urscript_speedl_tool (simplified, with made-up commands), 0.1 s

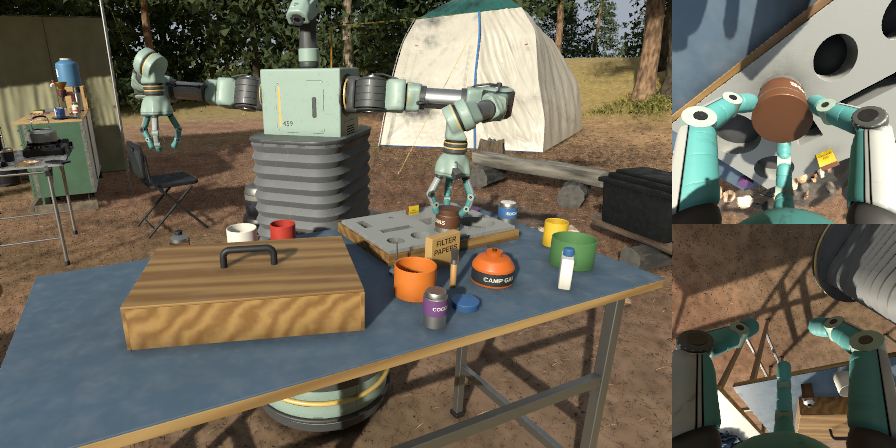R -546 223 1471, 0 100 0, 93 0 -37, 60, tips 0 -38 146, 33 19 147, -33 19 147. L 292 363 1206, -5 100 2, -93 -4 -37, 58, tips 0 35 146, 33 -19 146, -32 -19 146. Base. Camera 462, -1 32 95, 100 2 0

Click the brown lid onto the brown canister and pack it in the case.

right: speedl(in_tool([0.000, 0.000, 0.000, 0.00, 0.00, 0.00]), a=5)
right: rq_move(148)
right: set_thumb([0.000, 0.000, 0.000])
right: set_index([0.000, 0.000, 0.000])
right: set_middle([0.000, 0.000, 0.000])
left: speedl(in_tool([-0.003, 0.007, 0.035, 0.00, 0.00, 0.00]), a=5)
left: rq_move(178)
left: set_thumb([0.000, 0.000, 0.000])
left: set_index([0.000, 0.000, 0.000])
left: set_middle([0.000, 0.000, 0.000])
set_base([0.000, 0.000, 0.00])
